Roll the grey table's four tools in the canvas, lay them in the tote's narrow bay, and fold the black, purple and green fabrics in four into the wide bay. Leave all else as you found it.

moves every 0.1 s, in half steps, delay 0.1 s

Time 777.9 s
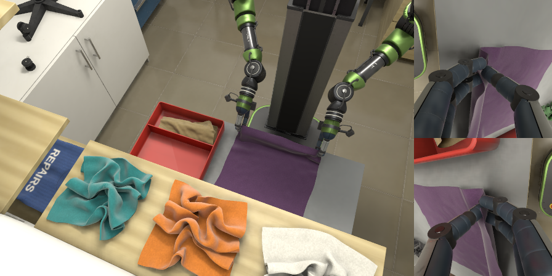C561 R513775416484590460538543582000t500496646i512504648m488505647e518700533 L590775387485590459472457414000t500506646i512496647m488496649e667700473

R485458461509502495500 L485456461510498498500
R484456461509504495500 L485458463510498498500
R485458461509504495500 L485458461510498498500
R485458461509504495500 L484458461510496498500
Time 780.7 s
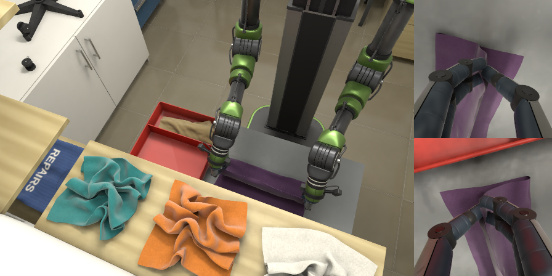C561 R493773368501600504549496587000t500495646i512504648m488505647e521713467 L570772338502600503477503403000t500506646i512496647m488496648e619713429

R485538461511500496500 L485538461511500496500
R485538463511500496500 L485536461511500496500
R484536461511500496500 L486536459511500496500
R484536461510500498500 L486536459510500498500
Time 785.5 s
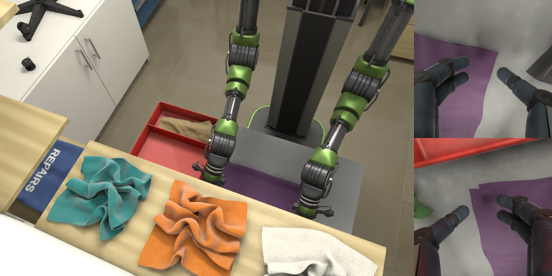C561 R488778351496600492546509588035t500473646i512526646m488526646e518710454 L562778322497600491475490404036t500527646i512474647m488474647e612710418

R536502530504498499500 L495504546504502499500
R538504530504498499500 L493504546504504499500
R538502530504496499500 L493504547
R538502532 L493502547502502498500
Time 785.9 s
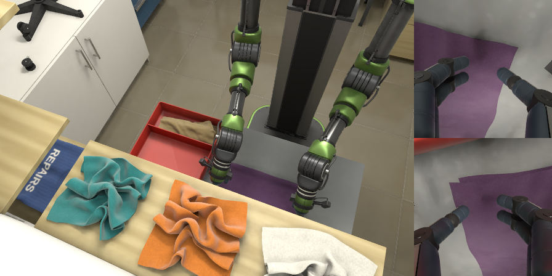C561 R494779356497600493545507589035t500473646i512526646m488526646e520711460 L561779331498600493473493404036t500527646i512474647m488474647e614711423

R538502532504498499500 L495502548504502499500
R536502532504498499500 L495502548
R538504530504496499500 L495504548504504499500
R536508532 L493508546504504499500
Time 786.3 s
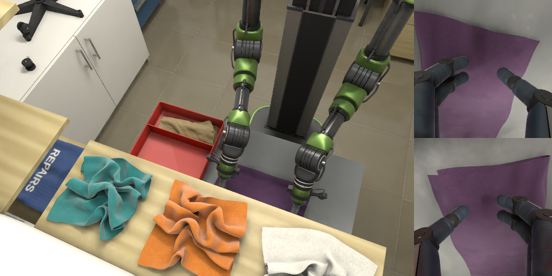C561 R501779361498600496544505590035t500473646i512526646m488526646e522712465 L560779339499600495472495404036t500527646i512474647m488474647e616712428

R536512532504498499500 L496512544504504499500
R532518529505498497500 L496516542504502499500
R528524526507496497500 L498524538504502499500
R523530524 L497528532504502499500
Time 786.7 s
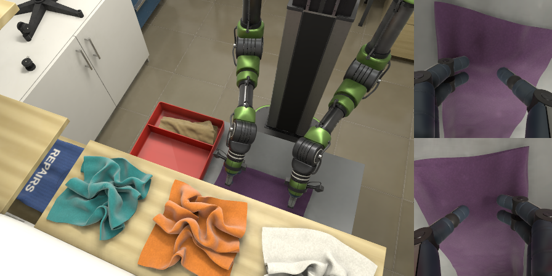C561 R507781366499600498542502591035t500473646i512526646m488526646e523713469 L559781347499600497470497405036t500527646i512474647m488474647e618713432

R516528516 L499528522
R507524509 L500524512
R504514503 L499516504
R502508502 L500508502
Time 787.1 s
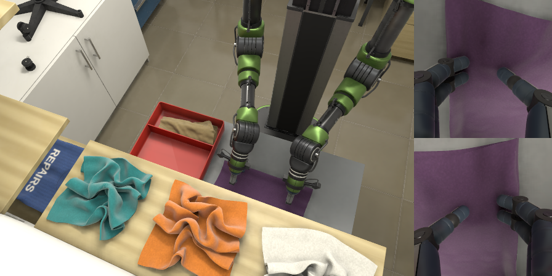C561 R510787370500600500541500591035t500473646i512526646m488526646e524713470 L559786351500600499469499405036t500527646i512474647m488474647e619713433

R500506500 L500506500
R500506502 L502504500
L502504500
R502502502 L500502502
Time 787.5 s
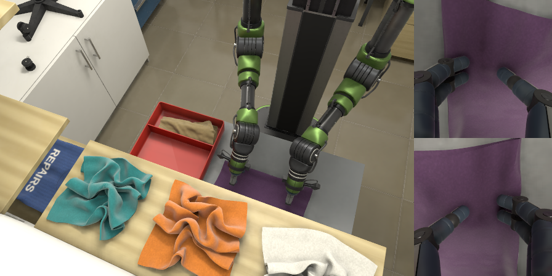C561 R510788370500600500541500591035t500473646i512526646m488526646e524713470 L559788351500600499469499405036t500527646i512474647m488474647e619713433

R501502504 L501502504
R503502507 L501502506
R504500511 L504500511
R504500513 L504500513
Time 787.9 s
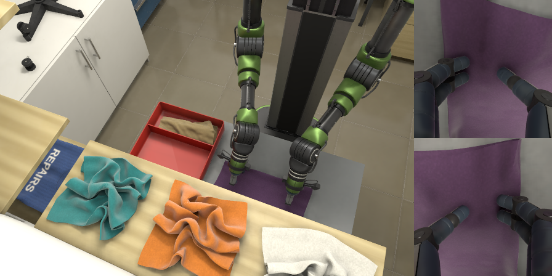C561 R510788370500600500541500591036t500473646i512526646m488525646e524713470 L559788351500600499469499405036t500527646i512474646m488474646e619713433

R506500515 L506500515
R506500515 L506500515
R506500515 L506500515
R506500515 L506500515t500499500
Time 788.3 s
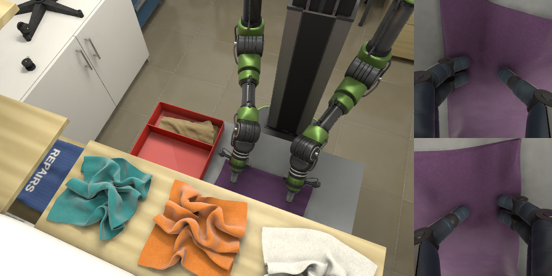C561 R511788372500600500541500591036t500473646i512526646m488525646e524714472 L560788353500600499469499405036t500528646i512474646m488474646e620714435

R506500515 L506500515i500499501
R504500515 L506500515
R504500513 L504500513
hold
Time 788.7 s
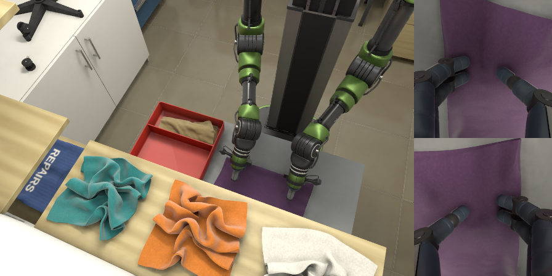C561 R512788374500600500541500591036t500473646i512526646m488525646e524714475 L561788355500600499469499405035t500527646i512475647m488474646e621714437

R503500507 L503502507i500498500
hold
L502500502
Rm500501501
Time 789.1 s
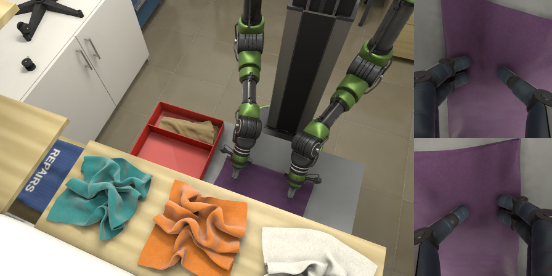C561 R512788375500600500541500591036t500473646i512526646m488525646e524714476 L561788356500600499469499405035t500527646i512475646m488474646e622714437

Li500498501
Lt500501500
R500494502 L500496502
R498488500 L502490502i500498500
R494480497502502498500 L504484501502500500500
R487478492507502497500 L508478499504500499500i500500499
R480482487509504495500m500500499 L514480498508498497500i500501500
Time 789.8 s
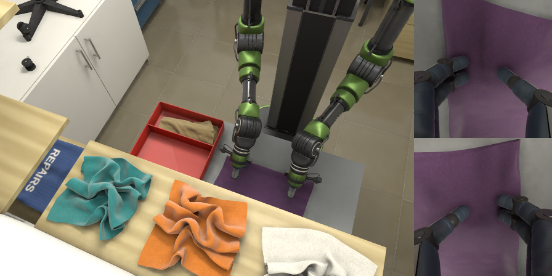C561 R512787375500600500541500591036t500473646i512526646m488526647e524714476 L561787357500600500469500405037t500528646i512473647m488474647e622714438

R474488484511506496500 L519486497511498496500t500499500
R472494482511508496500 L523490495513498496500i500501500
R470494481511506496500 L525492498515498496500
R470494481511506496500 L526494500515496496500
